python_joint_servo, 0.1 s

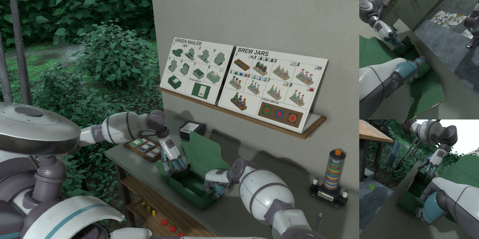R joints 112 55 -95 102 115 -43 -48, 699 -133 48, 3 15 -99, 17 97 15, 0, tips 21 51 148, 25 73 153, 9 56 78. L joints 97 43 -65 98 83 -79 -51, 744 145 68, 21 24 -95, 12 96 27, 0, tips 83 -118 99, 33 -100 130, 7 -106 138. Torso joints 381. Camera -79 -652 918, 67 58 -46, 63 -77 -7
right.servo_j([1.959, 0.958, -1.651, 1.789, 2.007, -0.756, -0.842])
right.gripper.move(0.000)
right.move_thumb(0.021, 0.051, 0.148)
right.move_index(0.025, 0.073, 0.153)
right.move_middle(0.009, 0.056, 0.078)
left.servo_j([1.689, 0.745, -1.130, 1.715, 1.457, -1.386, -0.898])
left.gripper.move(0.000)
left.move_thumb(0.083, -0.118, 0.099)
left.move_index(0.033, -0.100, 0.130)
left.move_middle(0.007, -0.106, 0.138)
torso.move(0.381)

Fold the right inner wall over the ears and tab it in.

right.servo_j([1.950, 0.937, -1.669, 1.769, 1.986, -0.755, -0.833])
right.gripper.move(0.001)
right.move_thumb(0.023, 0.059, 0.146)
right.move_index(0.027, 0.057, 0.147)
left.servo_j([1.692, 0.736, -1.144, 1.706, 1.438, -1.395, -0.903])
left.move_index(0.034, -0.102, 0.131)
left.move_middle(0.006, -0.107, 0.138)
torso.move(0.380)
